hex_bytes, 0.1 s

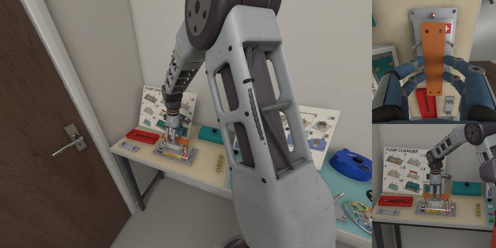R -61 434 533, 0 100 0, -37 0 -93, 33, tips 18 -24 146, 18 25 146, -18 24 146, -18 -24 146. Base. Head -18 33. Camera 541, 0 54 84, 100 0 0

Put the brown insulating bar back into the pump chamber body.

8007FF82E800800800DBC800800800800800800800800800800800800800800800800800
